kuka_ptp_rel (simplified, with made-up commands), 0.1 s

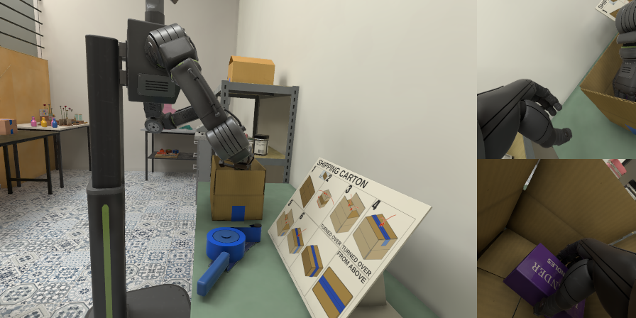R joints 27 33 -70 96 41 -40 -6, 389 -27 818, -1 0 -100, 44 90 0, 69, tips 13 -2 105, 17 80 106, 3 80 105, -11 81 102, -23 80 90. L joints -1 36 -18 131 36 -61 2, 427 134 1008, 19 -15 -97, -78 58 -24, 30, tips 13 -18 104, 18 -61 105, 4 -60 105, -10 -61 102, -23 -63 92. Torso joints 862. Base. Camera -46 -993 1165, 40 90 -20, 92 -40 6

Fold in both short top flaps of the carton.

R: PTP_REL {A1 1.05, A2 1.21, A3 0.99, A4 4.22, A5 0.35, A6 -3.39, A7 1.79}
R: GRIP(69.4)
L: GRIP(29.8)
